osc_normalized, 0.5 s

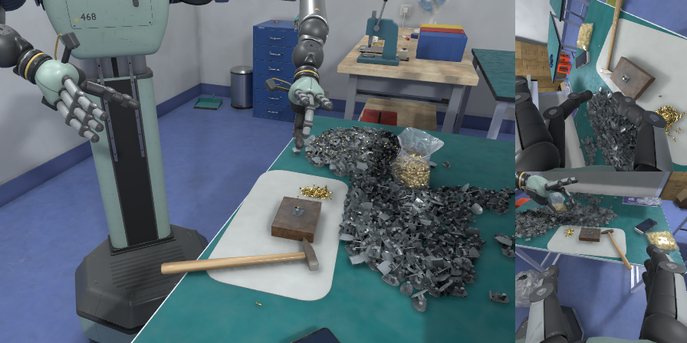R 495 -49 252, 49 72 -49, 85 -53 7, 126, tips 0 -75 145, 23 74 147, 0 74 147, -23 74 147. L 571 316 176, 72 -43 -55, -58 8 -81, 28, tips 0 25 144, 23 -101 130, 0 -21 146, -23 -101 130. Camera 1235 -85 501, -81 36 -47, 40 92 1

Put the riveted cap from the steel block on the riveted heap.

[0.000, 0.000, 0.000, 0.000, 0.000, 0.000, -1.00, 0.000, 0.000, 0.000, 0.000, 0.000, 0.000, 0.000, 0.000, 0.000, 0.000, 0.000, 0.000, 0.180, -0.115, -0.209, -1.000, 0.580, 0.834, 0.47, 0.000, 0.000, 0.000, 0.000, 0.000, 0.000, 0.000, 0.000, 0.000, 0.000, 0.000, 0.000]
